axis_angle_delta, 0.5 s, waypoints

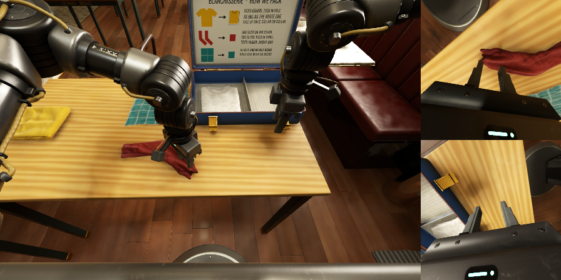R 491 -199 172, -1 1 -100, -99 16 1, 43. L 427 78 68, 0 0 -100, 71 70 0, 34. Base. Head 0 52. Camera 125 0 559, 61 0 -79, 0 -100 0

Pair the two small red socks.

right position: 0.0 0.0 0.0; rotation: -0.60 -0.26 -0.76 0.1
left position: 0.1 0.4 -2.1; rotation: 0.99 0.06 -0.11 0.4
base: 0.0 0.0 0.0
